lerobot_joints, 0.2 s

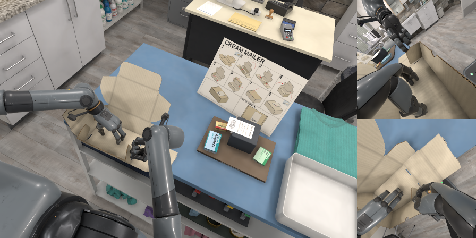R joints 6 27 -19 113 63 -89 119, 459 -67 964, -10 96 -25, 3 -25 -97, 0, tips 35 77 94, 30 110 120, 6 40 65, -13 37 60. L joints 43 38 -61 87 86 -55 -53, 521 39 879, 0 0 -100, 6 100 0, 61, tips 16 -8 123, 27 -87 125, 6 -84 124, -13 -41 66. Torso joints 787. Base. Camera 15 -315 1767, 62 10 -78, 31 -94 12
{"right_j1.pos": 5.9, "right_j2.pos": 26.5, "right_j3.pos": -19.4, "right_j4.pos": 112.8, "right_j5.pos": 62.9, "right_j6.pos": -89.3, "right_j7.pos": 118.7, "right_grip.pos": 0, "right_thumb_x.pos": 35.2, "right_thumb_y.pos": 77.1, "right_thumb_z.pos": 94.3, "right_index_x.pos": 29.5, "right_index_y.pos": 109.8, "right_index_z.pos": 120.4, "right_middle_x.pos": 5.6, "right_middle_y.pos": 40.1, "right_middle_z.pos": 64.9, "right_ring_x.pos": -13.0, "right_ring_y.pos": 37.1, "right_ring_z.pos": 59.8, "left_j1.pos": 43.0, "left_j2.pos": 38.3, "left_j3.pos": -60.7, "left_j4.pos": 87.4, "left_j5.pos": 86.1, "left_j6.pos": -54.6, "left_j7.pos": -52.7, "left_grip.pos": 64, "left_thumb_x.pos": 16.4, "left_thumb_y.pos": -8.3, "left_thumb_z.pos": 123.4, "left_index_x.pos": 27.2, "left_index_y.pos": -87.3, "left_index_z.pos": 124.9, "left_middle_x.pos": 5.6, "left_middle_y.pos": -84.4, "left_middle_z.pos": 124.1, "left_ring_x.pos": -13.2, "left_ring_y.pos": -40.6, "left_ring_z.pos": 65.8, "t1.pos": 787.0, "forward.pos": 0.0, "left.pos": 0.0, "turn_left.pos": 0.0}

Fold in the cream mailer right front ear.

{"right_j1.pos": 11.0, "right_j2.pos": 26.6, "right_j3.pos": -22.2, "right_j4.pos": 108.6, "right_j5.pos": 65.2, "right_j6.pos": -92.4, "right_j7.pos": 113.5, "right_grip.pos": 0, "right_thumb_x.pos": 35.2, "right_thumb_y.pos": 76.9, "right_thumb_z.pos": 94.5, "right_index_x.pos": 29.5, "right_index_y.pos": 107.8, "right_index_z.pos": 121.4, "right_middle_x.pos": 5.6, "right_middle_y.pos": 40.1, "right_middle_z.pos": 65.1, "right_ring_x.pos": -13.0, "right_ring_y.pos": 37.2, "right_ring_z.pos": 60.5, "left_j1.pos": 43.0, "left_j2.pos": 37.4, "left_j3.pos": -61.8, "left_j4.pos": 85.7, "left_j5.pos": 85.0, "left_j6.pos": -54.4, "left_j7.pos": -52.6, "left_grip.pos": 66, "left_thumb_x.pos": 16.5, "left_thumb_y.pos": -7.2, "left_thumb_z.pos": 124.3, "left_index_x.pos": 27.3, "left_index_y.pos": -87.4, "left_index_z.pos": 125.2, "left_middle_x.pos": 5.6, "left_middle_y.pos": -86.5, "left_middle_z.pos": 124.7, "left_ring_x.pos": -13.2, "left_ring_y.pos": -40.6, "left_ring_z.pos": 65.9, "t1.pos": 786.2, "forward.pos": 0.0, "left.pos": 0.0, "turn_left.pos": 0.0}
